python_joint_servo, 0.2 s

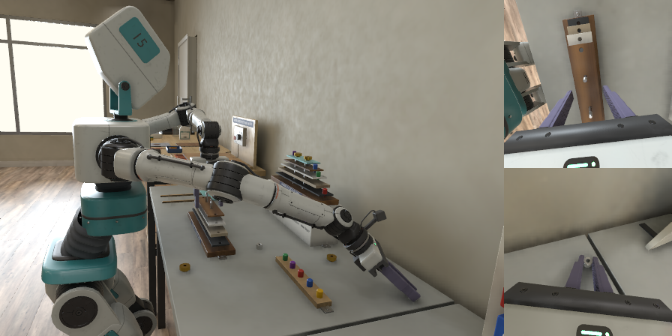R joints 88 49 -119 44 -113 29 60, 704 -637 19, 62 -44 -64, -58 -82 0, 21. L joints 109 3 -97 98 -72 82 -2, 349 -62 111, 0 0 -100, 100 -8 0, 74. Torso joints 304. Base. Camera -3 -1174 477, 41 89 -20, 91 -41 4
right.servo_j([1.534, 0.851, -2.080, 0.772, -1.980, 0.507, 1.039])
right.gripper.move(0.021)
left.servo_j([1.900, 0.046, -1.690, 1.714, -1.261, 1.431, -0.030])
left.gripper.move(0.074)
torso.move(0.304)
base.move(0.000, 0.000, 0.000)

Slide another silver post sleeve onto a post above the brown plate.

right.servo_j([1.619, 0.921, -2.085, 0.917, -2.040, 0.562, 1.062])
right.gripper.move(0.000)
left.servo_j([1.932, 0.080, -1.656, 1.723, -1.226, 1.469, -0.046])
